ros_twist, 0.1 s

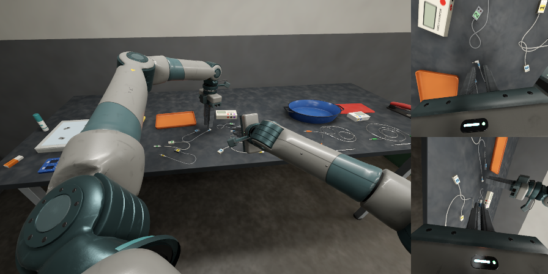R 597 435 964, 42 73 -53, 24 48 85, 7. L 611 628 897, -7 -2 -100, -17 -98 3, 24. Camera 112 70 1390, 52 60 -61, 76 -65 0

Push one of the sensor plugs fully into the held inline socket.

right_twist: {linear: {x: 0.000, y: 0.000, z: 0.000}, angular: {x: 0.00, y: 0.00, z: 0.00}}
right_gripper: {position: 0.000}
left_twist: {linear: {x: -0.004, y: 0.004, z: -0.063}, angular: {x: 0.00, y: 0.00, z: 0.00}}
left_gripper: {position: 0.024}
